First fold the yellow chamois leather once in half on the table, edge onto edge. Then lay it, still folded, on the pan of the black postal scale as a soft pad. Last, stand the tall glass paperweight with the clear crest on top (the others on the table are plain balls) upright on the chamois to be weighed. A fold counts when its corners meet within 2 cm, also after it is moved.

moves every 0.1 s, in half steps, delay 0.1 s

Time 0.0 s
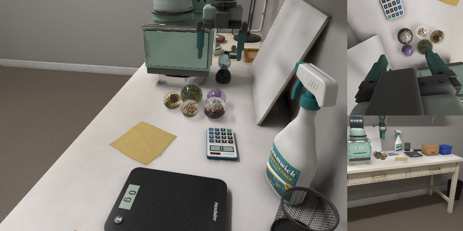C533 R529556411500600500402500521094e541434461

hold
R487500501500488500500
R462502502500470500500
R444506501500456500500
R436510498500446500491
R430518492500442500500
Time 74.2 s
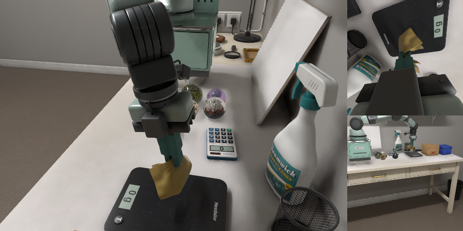C533 R500578330518598496405519527004e466488406

R549514463496492494500
R541516471496494494500
R524510484
hold
hold
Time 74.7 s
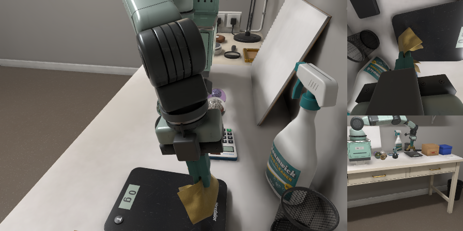C533 R511581323522597495405523521004e477498401

hold
hold
R500500500
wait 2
R500504489497490501500
R500508478493480502500
R502510473490474503500
R502512473490472505500
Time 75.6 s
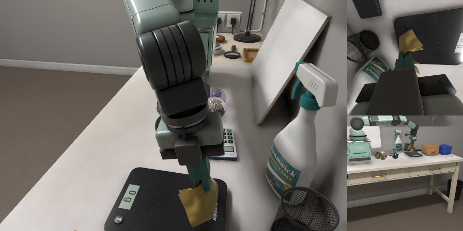C533 R510582320522597494403522513004e479501400

R503516482495482502500
R504522495500494500500
R501522509503506499500
R500516517505514498500
R500512522508520497500
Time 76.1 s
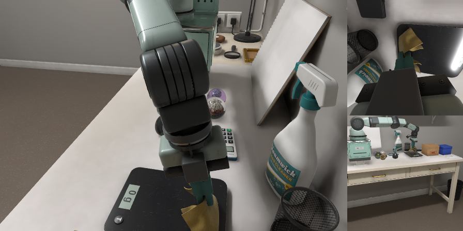C533 R511587318521597494402522501004e484508399

R499512525506522496500
R494510526505522493500
R490508524506522491500e455486510
R492506520504518491500
R493506517503514493500
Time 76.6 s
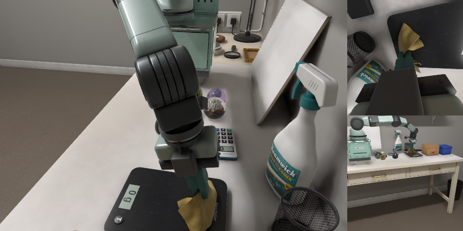C533 R510590324525597494406526522004e475503401

R494504509502508494500
hold
R500500500
hold
hold
hold
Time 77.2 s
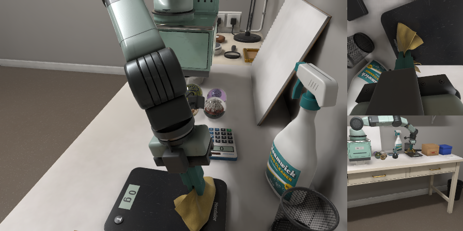C533 R509591326529596494409529529004e471503402

R488502502502502512500
R478504506503502519500
R474504507503502519500
R474506505502500516500
R477508504504496512500
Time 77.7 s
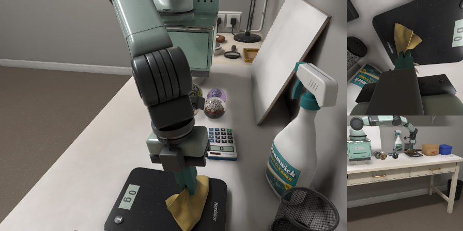C533 R504591327517598496406518531004e473500401

R478508502503494510500
R485504500
hold
hold
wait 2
R496506500497498492500
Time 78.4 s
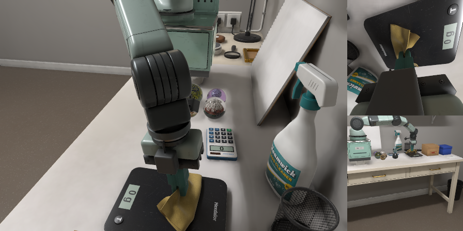C533 R501593328512599498405512528004e475500401

R489510500496498483500
R485512500494496476500
R487512499493496474500
R489510500493496474500
R489510500493496474500
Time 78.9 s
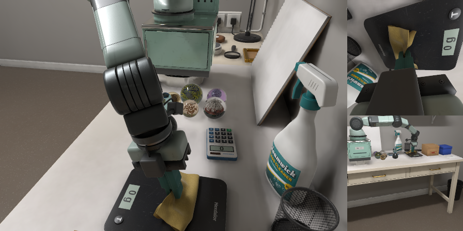C533 R498595328527596494407528525004e465504404

R490506498493496474500
R490506498491496473500
R494504500494498476500
R496504500496498483500
hold
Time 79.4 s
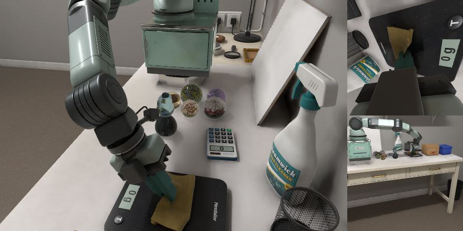C533 R496597328550586489416551519004e455514408

R498500499499500497500
hold
hold
hold
R503502503502514501500
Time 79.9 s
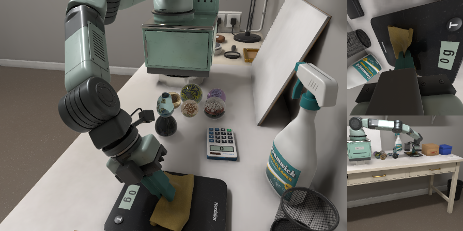C533 R495597328553584488418555518004e454516409

R507502505503528499500e473480513
R505500504503534497500e473476515
R505500504503534497500e481472510
R507500505503532499500e489468506
R507500505504532500500e494468504
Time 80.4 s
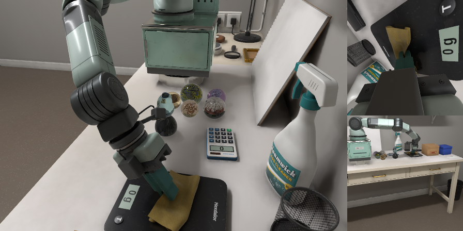C533 R497597329550584478425555538004e449510412

R506498502504532500500e502466501
R506500500503534497500e510462497
R508500501503532497500e515460495
R508500501503532499500e520460493
R508500501503532499500e527460491
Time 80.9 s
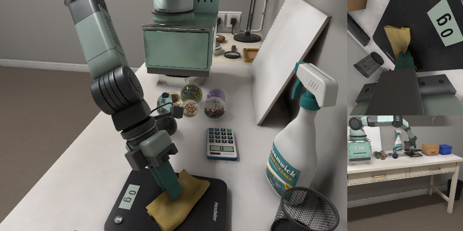C533 R498597329543584466442554561004e450501411

R506500500503532497500e532462489
R502500501501518498500
R500500500
R500500500500500500500
hold
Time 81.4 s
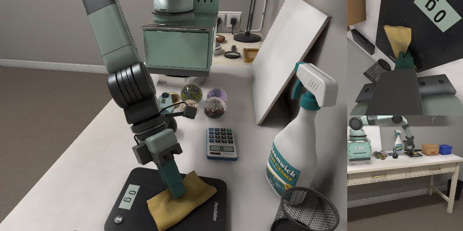C533 R500597329536584459456554572004e456493410

R500500500500500500513
hold
hold
hold
R499496502500500500506
R490478513
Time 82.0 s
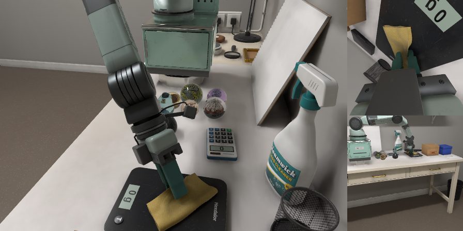C533 R500597329536584459456554572017e456493409

R482460529502498501507
R483452549503488508500
R488452564505476515509
R490448580507468520500
R491450587510462523508
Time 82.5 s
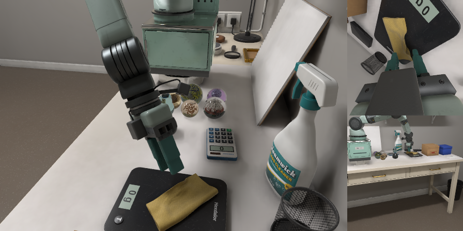C533 R496587340535587464447550569039e453480415

R492448591511458526500
R494448592511458526508e512426539
R492446591511458526500
R491446593511458526509
R492448591511458526500
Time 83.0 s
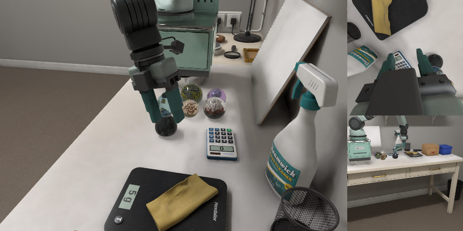C533 R494573364523596483416528546055e456459426

R491450587511456526509
R489460582513456527500
R489476571511458526500e528464526
R495502552509474516500
R498524533504492506500
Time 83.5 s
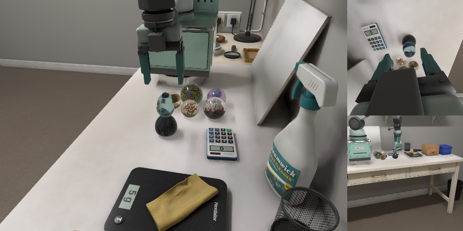C533 R492561387502600498401503510072e464443437

R500522517
hold
hold
R500500500
R500504500
R498528499
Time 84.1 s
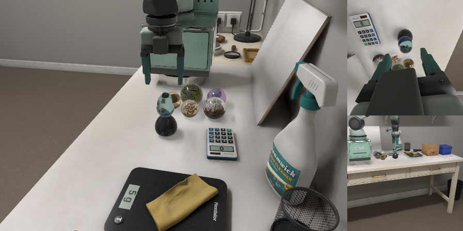C533 R491565392500600500400500507072e465443436

R499552497
R501562498
R501562498
R499556497
R500550500e506532468
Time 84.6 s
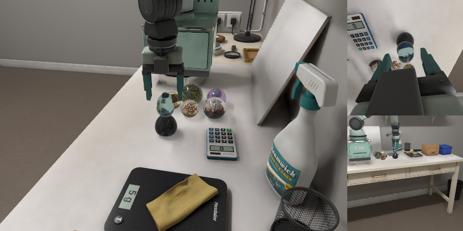C533 R491578391500600500400500507072e467450427

R500548500
R500542500
R500524500
hold
R500500500
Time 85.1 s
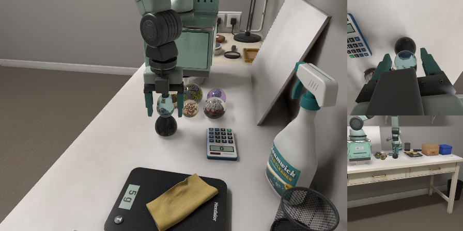C533 R491589391500600500400500507072e469457420

R500500500500500500460
R500500500500500500460
R500498500500500500460
R500498500500498500460
R500500500500500500490
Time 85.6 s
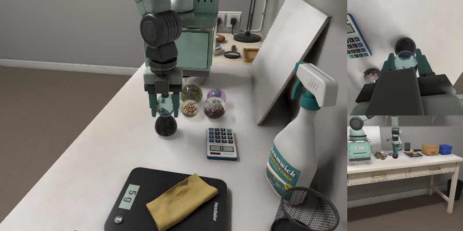C533 R491590391500600500400500507050e469457420

R500500500500500500490
R500500500500500500490
hold
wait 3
R500478500504506500500
R500454500511512500500
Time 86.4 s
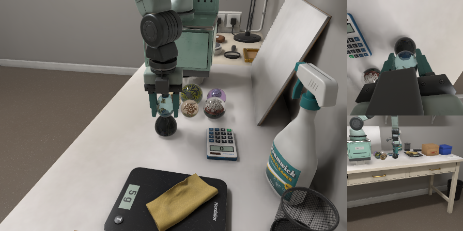C533 R491590391500600500400500507050e470457420

R501438498516516502500
R500430494519520501500
R506438468513514501500
R512456438e495512491
R514478415498498499500
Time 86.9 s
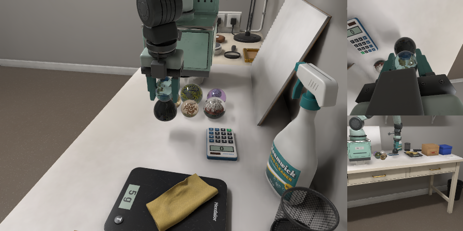C533 R492575388500599513402497520050e465453425

R515490403494496500500
R516496399494494500500
R517498397492492499500
R517498397492492499500
R516498401492492499500
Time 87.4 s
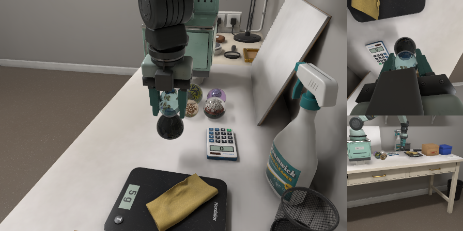C533 R496572362500600509401499516050e468464416

R516498401492492499500e526560461
R516498401491492501500e531566460
R516504405491494501500
R515512413492494499500
R510524435494494500500
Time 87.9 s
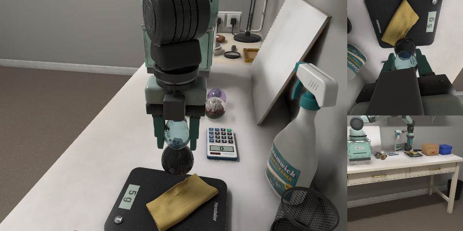C533 R500573336500600503400500509050e476481405

R504534463
R503536482
R501530492
R501522498
R498514499
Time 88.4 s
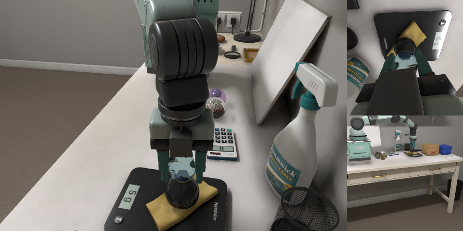C533 R501582326500600500400500506050e482495400

R500506500
hold
hold
hold
hold
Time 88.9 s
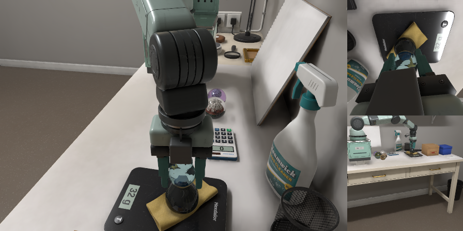C533 R501584326500600500400500506050e483497400

R500500500
R500502500
hold
hold
hold
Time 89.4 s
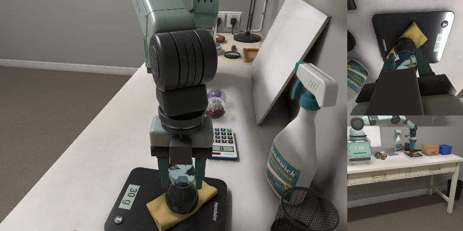C533 R501585325500600500400500506050e483497400

hold
R500504500500500500529
hold
hold
hold
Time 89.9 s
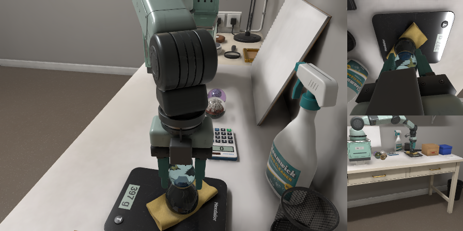C533 R501585325500600500400500507050e483497400

hold
hold
R500482500
R500454500
R500430500
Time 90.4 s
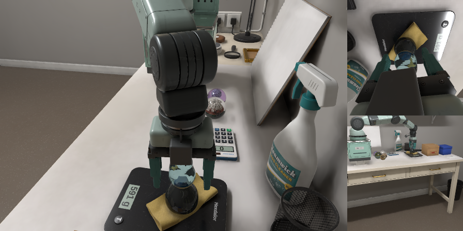C533 R501584326500600500400500506079e483496400

R499420502
R498416506
R494418510e485452516
R482432529500500500505
R464456559
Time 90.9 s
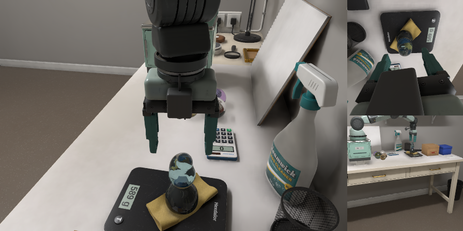C533 R501562327500600500400500506079e481483403

R451470580502500501509
R449478585
R455482575
R462486563501500498500
R478492541
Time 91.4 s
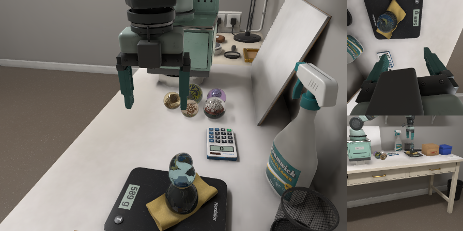C533 R489554346499600500400499506088e467462417

R492496516
R499498502500500500503
hold
hold
R500500500
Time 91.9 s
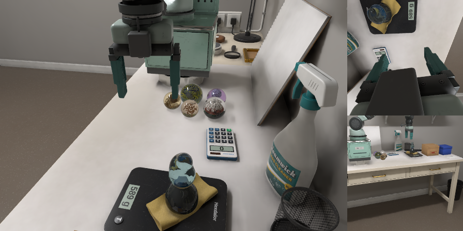C533 R486553351500600500400500507091e464458422

hold
hold
hold
hold
hold
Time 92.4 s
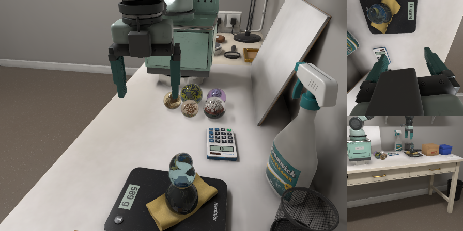C533 R486553351500600500400500507091e464458422

hold
hold
hold
hold
hold
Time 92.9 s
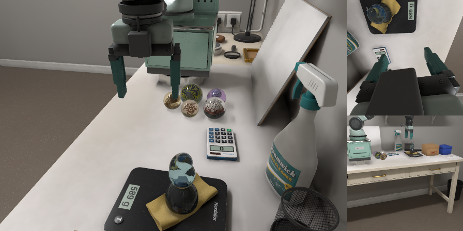C533 R486553351500600500400500507091e464458422

done
